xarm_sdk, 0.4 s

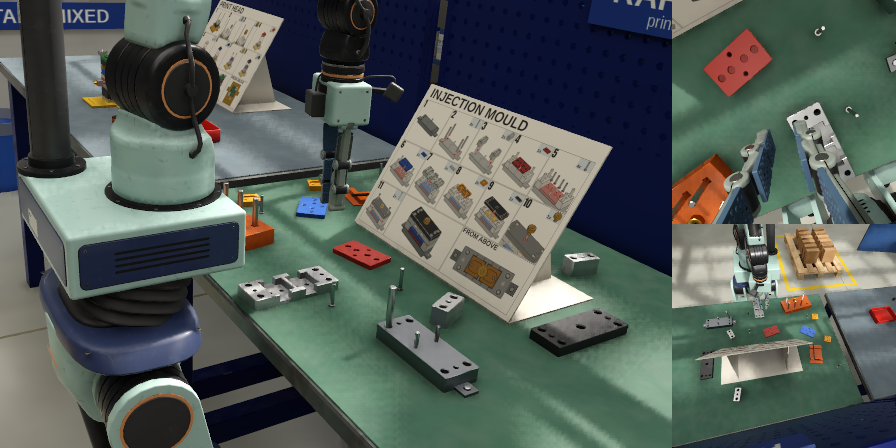R 318 33 142, 0 -1 -100, -18 -98 1, 23. Base. Camera -287 -876 548, 52 76 -39, 84 -53 8
arm.set_servo_cartesian([317.9, 33.0, 142.0, 179.5, 0.1, -10.5])
arm.set_gripper_position(142)
base.move(0.0, 0.0, 0.0)

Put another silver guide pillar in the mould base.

arm.set_servo_cartesian([283.4, 142.8, 141.0, 180.0, 0.0, -16.4])
base.move(-0.1, 0.0, 0.0)
